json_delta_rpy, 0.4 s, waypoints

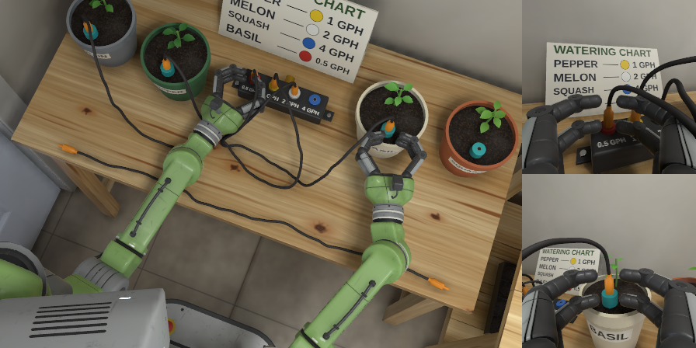R 632 -250 973, 96 28 3, 28 -96 0, 26, tips 19 -21 131, 18 21 130, -18 21 131, -18 -21 131. L 693 71 878, 97 -24 1, -24 -97 0, 17, tips 18 16 131, 18 -17 130, -18 -17 130, -18 17 131. Base. Camera 102 -175 2226, 27 10 -96, 36 -93 0

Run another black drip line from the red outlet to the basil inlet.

{"right": {"position": {"x": -18.4, "y": -5.3, "z": 0.7}, "thumb": {"thumb_x": 0.0, "thumb_y": 0.0, "thumb_z": 0.4}, "index": {"index_x": 0.0, "index_y": 0.1, "index_z": 0.2}, "middle": {"middle_x": 0.0, "middle_y": -0.3, "middle_z": -0.1}, "ring": {"ring_x": 0.0, "ring_y": 0.3, "ring_z": -0.1}}, "left": {"position": {"x": -13.3, "y": 1.3, "z": 1.8}, "rotation": {"roll": 0.7, "pitch": -0.3, "yaw": 0.0}, "grip": 0.03, "thumb": {"thumb_x": 0.0, "thumb_y": -5.6, "thumb_z": -0.6}, "index": {"index_x": 0.0, "index_y": 8.3, "index_z": 0.0}, "middle": {"middle_x": 0.0, "middle_y": 8.5, "middle_z": 0.0}, "ring": {"ring_x": 0.0, "ring_y": -8.6, "ring_z": 0.0}}, "base": {"forward": 0.0, "left": -0.1, "turn_left": 0.0}}
